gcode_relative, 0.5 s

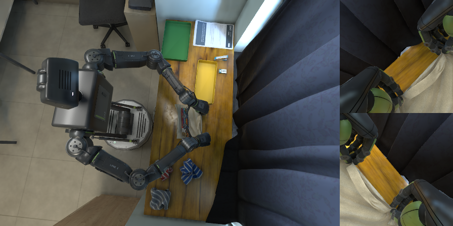R 663 -114 832, 7 4 -100, 93 36 8, 0, tips 16 44 122, 21 57 125, 4 53 124, -13 51 122, -28 54 109. L 650 43 836, 9 -5 -100, -98 18 -9, 0, tips 16 -43 123, 22 -56 126, 4 -54 125, -12 -49 121, -27 -52 109. Base. Camera 467 -190 1922, -2 20 -98, 100 8 0

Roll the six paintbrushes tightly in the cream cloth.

T1 G91 G1 X22.0 Y0.5 Z-21.5 A0.2 B-1.0 C-1.4 S0.0
T2 G91 G1 X24.1 Y0.8 Z-21.0 A-0.3 B-1.4 C0.0 S0.0
